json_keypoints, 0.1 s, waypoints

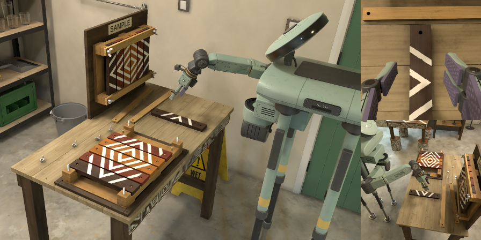R 689 -149 148, 47 -1 -88, -2 -100 0, 65. Base. Camera -100 1442 1006, 37 -79 -49, -88 -46 7
{"arm": {"points": [632.5, -147.7, 253.6, 690.0, -106.3, 147.9, 688.7, -190.9, 147.9]}, "base": [0.0, 0.0, 0.000]}

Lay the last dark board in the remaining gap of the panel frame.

{"arm": {"points": [627.8, -146.7, 236.1, 684.6, -105.7, 129.9, 684.2, -190.2, 130.7]}, "base": [0.2, 0.1, 0.000]}
